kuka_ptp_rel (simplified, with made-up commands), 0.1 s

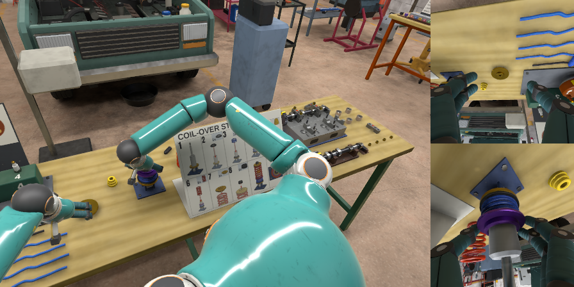R joints 132 28 -107 83 88 -85 48, 574 -41 114, 37 -41 -83, 82 56 9, 68, tips 0 -46 146, 12 44 147, -12 35 147. L joints 87 93 -55 121 -90 65 114, 514 262 165, 40 -23 -89, 49 87 0, 86, tips 0 52 146, 12 -50 147, -12 -51 147. Torso joints 413. Base. Camera -79 326 850, 51 -57 -64, -71 -70 6

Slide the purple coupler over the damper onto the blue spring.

R: PTP_REL {A1 -0.12, A2 -0.04, A3 -0.04, A4 -0.04, A5 -0.09, A6 0.08, A7 0.03}
R: GRIP(67.6)
R: SET_thumb({thumb_x 0.0, thumb_y -15.3, thumb_z 0.9})
R: SET_index({index_x 0.0, index_y 14.8, index_z 0.9})
R: SET_middle({middle_x 0.0, middle_y 9.9, middle_z 1.2})
L: GRIP(86.4)
